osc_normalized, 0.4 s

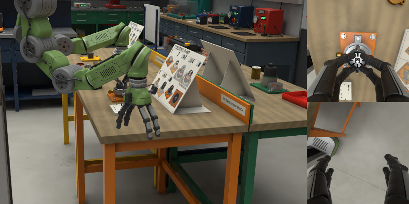R 384 -507 106, 1 0 -100, 52 -86 1, 126, tips 18 -74 147, 18 74 147, -18 74 147, -18 -74 147. L 503 249 90, 0 0 -100, 100 0 0, 10, tips 18 13 147, 18 -13 147, -18 -11 147, -18 12 147. Base. Camera 35 -1794 589, 29 92 -28, 96 -29 2

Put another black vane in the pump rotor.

[0.000, 0.000, 0.000, 0.000, 0.000, 0.000, -1.00, 0.000, 0.000, 0.000, 0.000, 0.000, 0.000, 0.000, 0.000, 0.000, 0.000, 0.000, 0.000, -0.009, -0.051, 0.087, 0.000, 0.000, 0.000, 0.80, 0.000, -0.005, -0.004, 0.000, 0.001, -0.002, 0.000, 0.000, 0.000, 0.000, 0.000, 0.000, 0.000, 0.000, 0.000]
